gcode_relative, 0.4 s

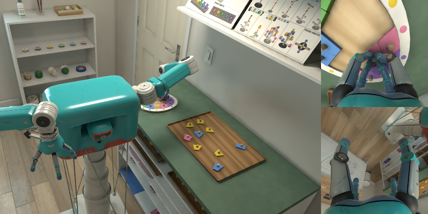R 341 -245 323, 0 0 -100, 0 100 0, 126, tips 0 -73 123, 72 0 123, 0 72 123, -72 0 123. L -276 578 38, -1 0 -100, -93 36 1, 6, tips 0 9 123, 9 0 123, 0 -10 123, -10 0 123. Base. Camera 1119 -318 1094, -69 44 -57, 48 87 9

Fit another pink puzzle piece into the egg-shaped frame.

T2 G91 G1 X-0.2 Y0.2 Z-1.6 A0.0 B0.0 C0.0 S0.0
